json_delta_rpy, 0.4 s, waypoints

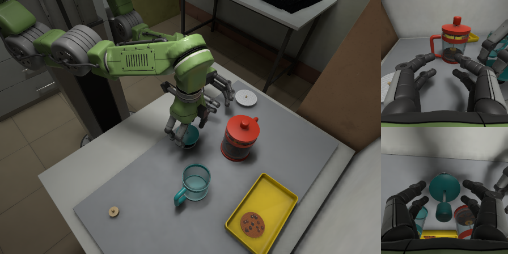R 575 4 75, 0 0 -100, -8 100 0, 71, tips 18 -43 147, 18 43 146, -18 43 146, -18 -43 147. L 582 151 86, 95 -21 -24, -21 -98 0, 36, tips 18 26 146, 18 -26 146, -18 -25 146, -18 26 146. Base. Camera 825 -265 600, -39 44 -81, 71 70 4

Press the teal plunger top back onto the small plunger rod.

{"right": {"position": {"x": -0.2, "y": -0.8, "z": -31.7}, "rotation": {"roll": 0.0, "pitch": -0.2, "yaw": 0.0}, "thumb": {"thumb_x": 0.0, "thumb_y": -0.2, "thumb_z": 0.0}, "index": {"index_x": 0.0, "index_y": 0.4, "index_z": 0.0}, "middle": {"middle_x": 0.0, "middle_y": 0.5, "middle_z": 0.0}, "ring": {"ring_x": 0.0, "ring_y": -0.4, "ring_z": 0.0}}, "left": {"position": {"x": -0.1, "y": 0.0, "z": 0.1}, "thumb": {"thumb_x": 0.0, "thumb_y": -0.8, "thumb_z": 0.0}, "index": {"index_x": 0.0, "index_y": 0.8, "index_z": -0.1}, "middle": {"middle_x": 0.0, "middle_y": 0.0, "middle_z": -0.3}, "ring": {"ring_x": 0.0, "ring_y": 0.1, "ring_z": 0.0}}, "base": {"forward": 0.1, "left": 0.0, "turn_left": 0.0}}
